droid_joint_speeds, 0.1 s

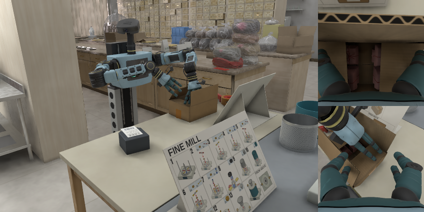R joints 88 46 -80 114 -112 53 -57, 543 -31 987, 56 52 -64, 67 -74 -1, 100, tips 19 -58 131, 19 58 131, -19 58 131, -19 -60 131. L joints 103 22 -105 77 -91 70 -35, 607 83 898, 32 -2 -95, -3 -100 1, 112, tips 18 94 113, 19 -94 113, -19 -94 113, -19 95 113. Torso joints 602. Base. Camera 1567 -1101 1396, -71 63 -33, 67 74 -3

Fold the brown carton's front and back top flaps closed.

[-0.16, -0.08, -0.10, -0.18, -0.21, -0.18, -0.04, 0.10, 0.000, 0.000, 0.000, 0.000, 0.000, 0.000, 0.000, 0.000, 0.000, 0.000, 0.000, 0.000, 0.13, 0.03, 0.06, -0.02, 0.07, 0.16, -0.09, 0.00, 0.000, 0.000, 0.000, 0.000, 0.000, 0.000, 0.000, 0.000, 0.000, 0.000, 0.000, 0.000, 0.000, 0.000, 0.000, 0.00]
